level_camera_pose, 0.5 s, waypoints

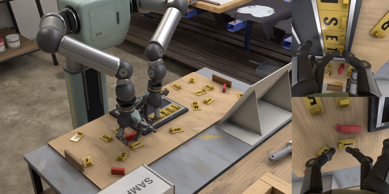R -88 934 1235, 4 100 3, 83 -5 56, 26, tips 0 -22 145, 23 102 129, 0 21 146, -23 103 129. L -14 936 1374, -16 99 -6, 65 6 -76, 2, tips 0 12 144, 23 -78 145, 0 -8 146, -23 -78 145. Base. Camera 987, -2 51 86, 100 3 0
R478734559504600503583495556026t500500500i500500500m500500500r500500500 L497734593484599494565506424002t500500500i500500500m500500500r500500500 B500500500

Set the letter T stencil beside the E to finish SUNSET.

R478733559504600503583495556027r500500501 L497734594484599494565507424005t500501500m500499500 B500499500
